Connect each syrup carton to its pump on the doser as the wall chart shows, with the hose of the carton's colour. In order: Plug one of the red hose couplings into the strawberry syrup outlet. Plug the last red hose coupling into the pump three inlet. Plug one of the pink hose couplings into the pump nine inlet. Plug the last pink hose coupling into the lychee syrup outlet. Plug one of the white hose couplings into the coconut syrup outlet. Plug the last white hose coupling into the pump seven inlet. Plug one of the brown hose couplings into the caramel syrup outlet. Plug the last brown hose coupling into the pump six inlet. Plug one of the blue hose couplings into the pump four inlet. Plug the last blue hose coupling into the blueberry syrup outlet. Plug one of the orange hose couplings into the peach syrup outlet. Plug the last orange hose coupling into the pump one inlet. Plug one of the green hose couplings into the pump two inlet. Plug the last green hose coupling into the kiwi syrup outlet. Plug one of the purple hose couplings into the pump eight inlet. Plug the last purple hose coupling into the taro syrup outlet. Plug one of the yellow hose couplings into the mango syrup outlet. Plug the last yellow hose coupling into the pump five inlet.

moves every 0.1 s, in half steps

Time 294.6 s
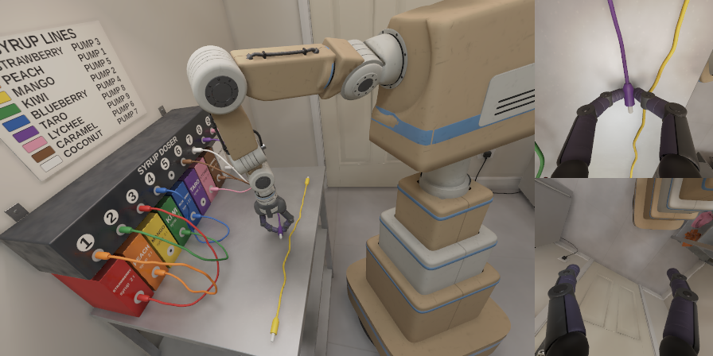C535 R675579489500600500403500475126t500426646i500574647e715485456 L477644386501599510600500494010t500521645i500494645e474521362

hold
hold
L497496497500504500500
L490494492500508500500
L479492488500514500500
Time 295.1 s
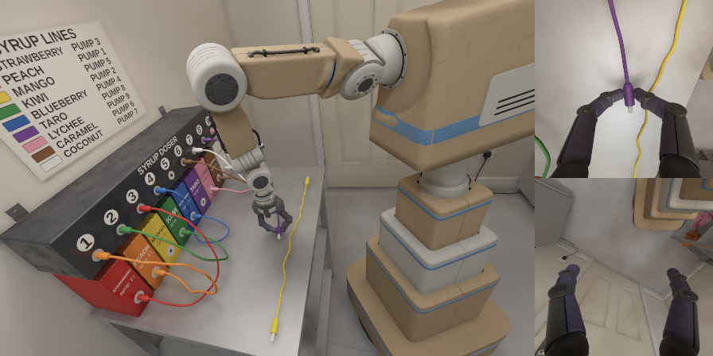C535 R675579489500600500403500475126t500426646i500574647e715485456 L475644385501599510599500490010t500521645i500494645e474520362

L472494484497520501500
L464496481497528501500
L459496479497532501500
L457498477497532501500
L457500477497532501500
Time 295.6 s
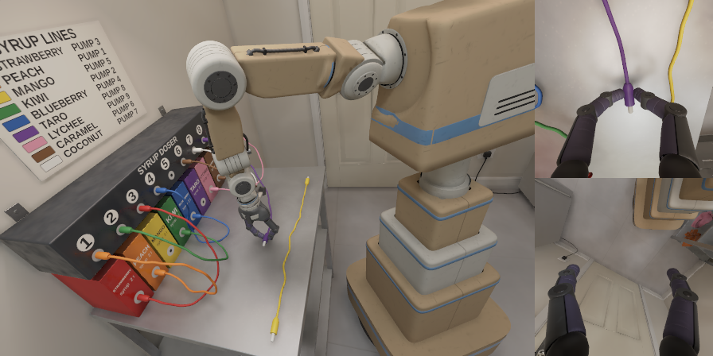C535 R675579489500600500403500475126t500426646i500574647e715485456 L465644379503600507593500464010t500521645i500494645e474519363

L459502477497530501500
L462504480497526503500
L470508483497522503500
L477508486499518502500
L484506490499514502500
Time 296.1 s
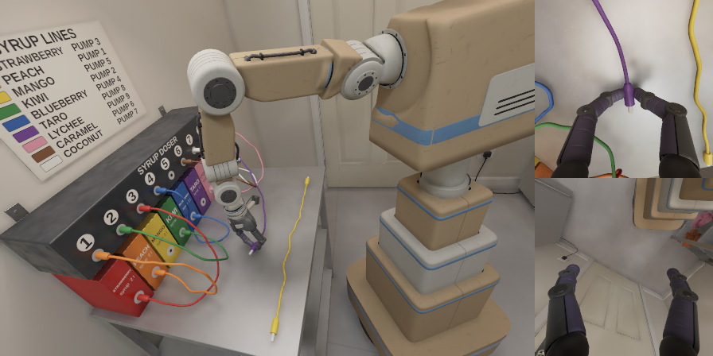C535 R675579489500600500403500475126t500426646i500574647e715485456 L456646375503600505584500445010t500521645i500494645e473522364

L490504492499510502500
L495502496
hold
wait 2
Lt500489496i500514493
Lt500497499i500504498
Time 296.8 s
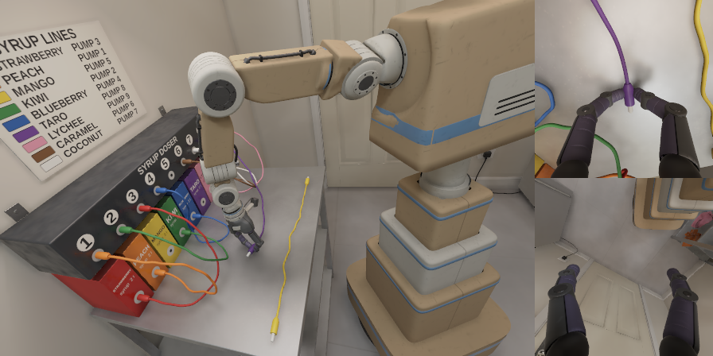C535 R675579489500600500403500475126t500426646i500574647e715485456 L455647374503600504582500442010t500521645i500494645e472523365

Lt500501500i500499500
Lt500504500i500497500
Lt500506500i500494500
Lt500515500i500477500
Lt500516501i500480501
